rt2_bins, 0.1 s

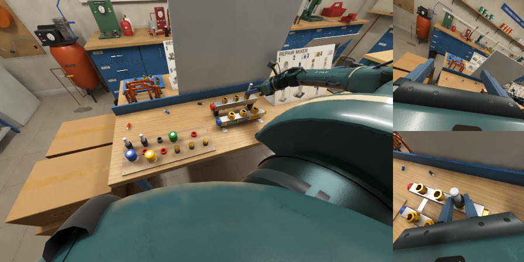R 435 -636 120, 74 17 -65, 23 -97 1, 25. L 406 194 509, 88 -42 -23, -36 -90 25, 110. Base. Head -35 50. Camera 93 -45 518, 53 -37 -76, -58 -82 0

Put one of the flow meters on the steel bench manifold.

0 128 128 127 128 128 128 171 128 128 128 128 128 128 0 128 128 128 128 128
